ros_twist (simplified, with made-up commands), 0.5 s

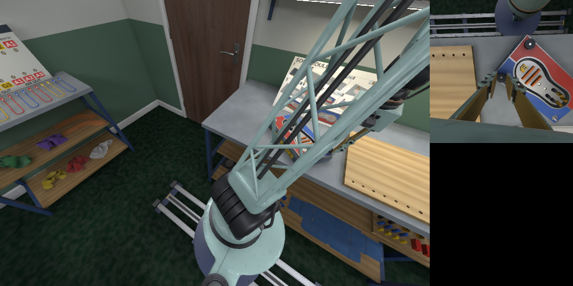R -190 -470 87, 0 0 -100, 99 -17 0, 26. Base. Camera 23 147 595, 36 -52 -77, -83 -56 0

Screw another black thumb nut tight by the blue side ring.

twist: {linear: {x: -0.001, y: 0.000, z: -0.001}, angular: {x: 0.00, y: 0.00, z: 0.38}}
gripper: {position: 0.038}
cmd_vel: {linear: {x: 0.000, y: 0.000}, angular: {z: 0.000}}
